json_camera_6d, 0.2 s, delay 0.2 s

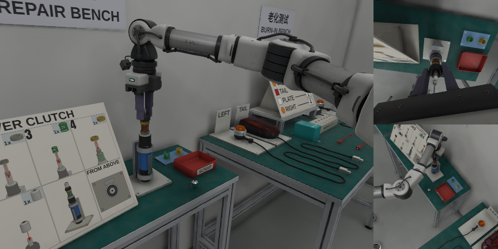R -124 -31 745, -5 94 33, 44 -28 85, 31. Camera 1204, 4 -94 -33
{"arm": {"position": [-0.124, -0.031, 0.745], "rotation": [-0.897, -0.194, 0.397, 0.439, -0.279, 0.854], "gripper": 0.031}}

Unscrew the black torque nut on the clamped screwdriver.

{"arm": {"position": [-0.121, -0.031, 0.744], "rotation": [-0.889, 0.118, -0.442, -0.455, -0.324, 0.830], "gripper": 0.001}}
